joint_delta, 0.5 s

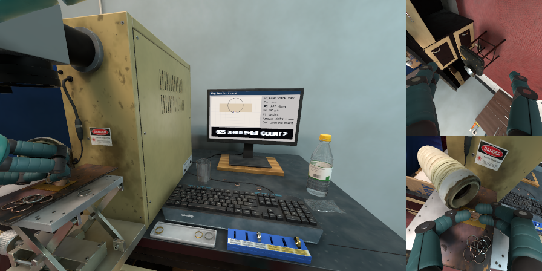R joints 117 7 -107 74 71 -97 -154, 540 8 952, 59 -57 -57, -52 -81 27, 10, tips 0 -15 129, 12 10 129, -12 15 131. L joints -48 15 -4 98 -25 20 -2, 94 322 613, 82 -8 -57, -41 60 -68, 126, tips 0 75 145, 12 -74 147, -12 -74 147. Torso joints 469. Base. Head -36 12. Camera 183 -55 1073, 79 -58 -21, -59 -81 0

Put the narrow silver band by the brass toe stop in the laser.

R492501494489493509494490t500503500i500500500m500494497 B500500500
